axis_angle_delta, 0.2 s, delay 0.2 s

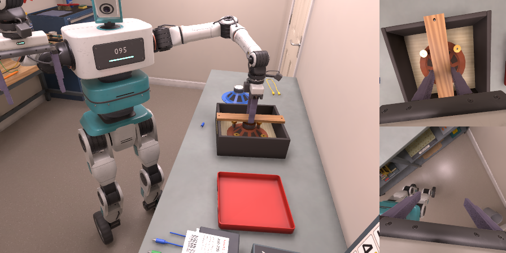R 297 -325 360, 0 0 -100, 0 -100 0, 128. L 470 428 114, 1 0 -100, 79 -62 0, 47. Base. Camera 1123 -366 717, -68 49 -55, 57 82 2

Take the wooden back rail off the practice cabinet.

right position: 0.0 0.0 0.0
left position: 0.0 0.0 0.8; gripper: 3.7
base: 0.0 0.0 0.0
